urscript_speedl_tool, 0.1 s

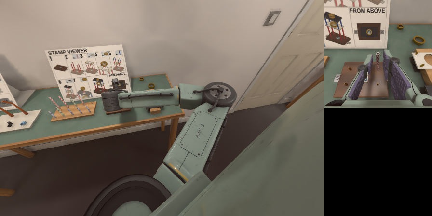R -226 431 501, -17 57 81, 98 0 21, 23. Base. Camera 514, 0 74 68, 100 0 0

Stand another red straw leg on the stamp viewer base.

speedl(in_tool([0.014, -0.047, -0.128, 0.00, 0.00, 0.00]), a=5)
rq_move(205)
set_base([0.000, 0.000, 0.00])
